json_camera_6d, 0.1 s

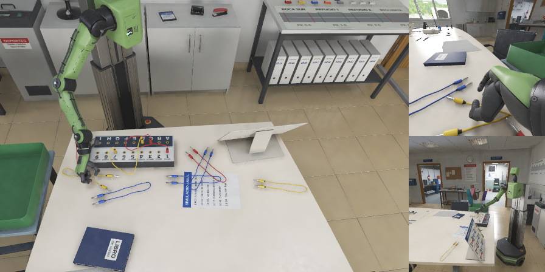R -555 217 1463, 41 76 51, -46 65 -60, 12, tips 17 27 106, 17 66 107, 6 43 74, -10 40 66. Base. Camera 1358, 8 -63 -77
{"arm": {"position": [-0.555, 0.217, 1.463], "rotation": [0.790, -0.014, -0.612, -0.456, 0.654, -0.604], "gripper": 0.012, "thumb": [0.017, 0.027, 0.106], "index": [0.017, 0.066, 0.107], "middle": [0.006, 0.043, 0.074], "ring": [-0.010, 0.040, 0.066]}, "base": [0.000, 0.000, 0.000]}

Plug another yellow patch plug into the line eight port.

{"arm": {"position": [-0.537, 0.234, 1.470], "rotation": [0.791, -0.013, -0.612, -0.457, 0.653, -0.604], "gripper": 0.013, "thumb": [0.017, 0.027, 0.106], "index": [0.017, 0.066, 0.107], "middle": [0.006, 0.043, 0.074], "ring": [-0.010, 0.040, 0.066]}, "base": [0.000, 0.000, 0.000]}
